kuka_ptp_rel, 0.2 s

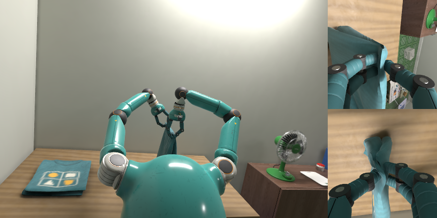R joints 158 62 -79 104 134 -101 -5, 365 -72 328, 0 4 -100, 6 100 4, 1, tips 0 -9 145, 12 9 147, -12 9 146. L joints 139 35 -69 45 -52 86 -45, 596 -87 329, -5 -63 -77, -5 -77 64, 4, tips 0 9 146, 12 -13 145, -12 -12 146. Torso joints 356. Base. Camera -681 251 669, 96 -23 -18, -21 -97 14

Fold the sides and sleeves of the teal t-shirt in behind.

R: PTP_REL {A1 0.96, A2 -0.70, A3 0.78, A4 -2.76, A5 0.71, A6 -2.28, A7 -0.47}
R: GRIP(0.0)
L: PTP_REL {A1 0.72, A2 -0.24, A3 1.14, A4 -2.03, A5 0.90, A6 0.60, A7 -0.45}
L: GRIP(0.0)
